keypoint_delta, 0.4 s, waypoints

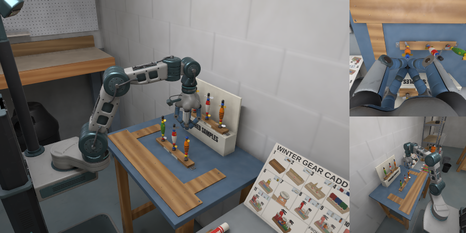R 62 574 992, 0 100 0, 16 0 99, 8, tips 0 -14 157, 14 0 157, 0 13 157, -14 0 157. Base. Camera 784, 0 47 88, 100 -1 0

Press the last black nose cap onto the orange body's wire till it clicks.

R500530499502501509500501493t500504498i494500497m500494497r507500497 B500500500
